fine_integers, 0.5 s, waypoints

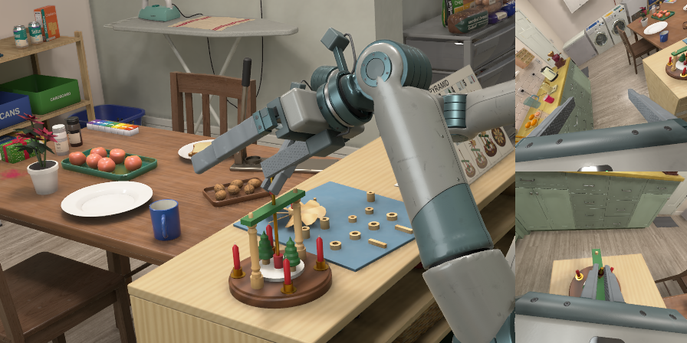R 712 19 226, 29 65 -71, 91 -40 0, 14. L 460 554 491, 86 1 -52, -21 -91 -36, 128. Base. Camera -105 1473 876, 47 -81 -35, -88 -47 -9
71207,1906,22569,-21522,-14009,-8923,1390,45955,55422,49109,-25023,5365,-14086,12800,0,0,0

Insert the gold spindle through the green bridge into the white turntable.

71215,1895,20245,-21581,-14045,-8854,22,46010,55405,49081,-25010,5369,-14086,12800,-1,17,4
